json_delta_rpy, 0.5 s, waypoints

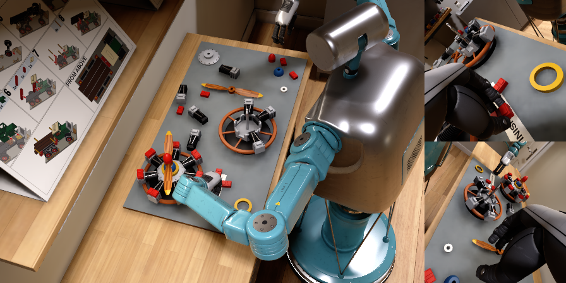R 420 -197 215, -1 1 -100, 7 100 1, 38, tips 15 20 124, 21 73 126, 4 74 126. L 335 400 65, -1 0 -100, -18 98 0, 15, tips 15 -31 124, 22 -60 125, 4 -61 125. Base. Camera -181 997 1427, 38 -46 -81, -83 -56 -7

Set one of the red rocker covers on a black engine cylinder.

{"right": {"position": {"x": 0.1, "y": -0.1, "z": -0.1}, "thumb": {"thumb_x": 0.1, "thumb_y": -0.2, "thumb_z": 0.0}, "index": {"index_x": -0.1, "index_y": -0.6, "index_z": 0.0}, "middle": {"middle_x": -0.4, "middle_y": -0.3, "middle_z": -0.1}}, "left": {"position": {"x": 6.2, "y": -185.1, "z": 50.5}, "rotation": {"roll": -0.3, "pitch": 0.0, "yaw": -15.7}, "grip": 0.00, "thumb": {"thumb_x": 1.9, "thumb_y": -18.9, "thumb_z": -6.6}, "index": {"index_x": -1.6, "index_y": 12.0, "index_z": -4.8}, "middle": {"middle_x": 0.3, "middle_y": 6.0, "middle_z": -2.2}}}
